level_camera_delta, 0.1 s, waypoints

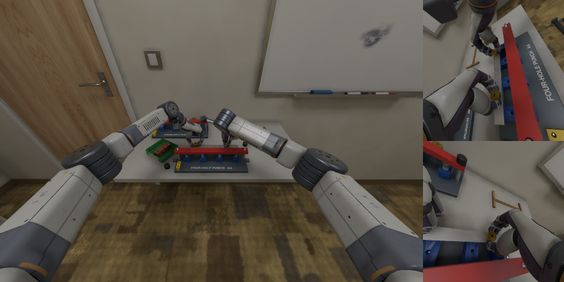R 79 472 578, 0 100 1, 40 0 91, 19, tips 14 29 124, 23 64 125, 6 63 125, -10 42 56, -22 42 51. L -81 473 579, 0 100 -1, -94 0 -35, 19, tips 16 -29 124, 24 -63 125, 6 -64 125, -10 -41 56, -22 -41 51. Base. Head 0 38. Camera 529, 0 62 79, 100 0 0

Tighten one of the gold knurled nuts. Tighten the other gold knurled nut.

R500499500499510500506t500496500i500504500m500504500r500499500l501499501 L500500500501510500506t500503500i500496500m500496500r500500501l501502501 B500500500 E498500
